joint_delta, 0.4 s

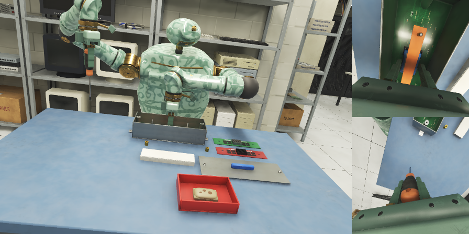R joints 162 61 -113 102 -115 144 -142, 430 -343 275, 1 0 -100, 80 60 1, 31. L joints 110 13 -90 108 131 -109 41, 422 -7 43, 0 0 -100, 100 1 0, 46. Torso joints 204. Base. Camera 1376 -26 463, -93 4 -36, 0 99 12

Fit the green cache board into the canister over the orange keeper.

R499499501500501499501469 L575551533516609456491504 B500500500
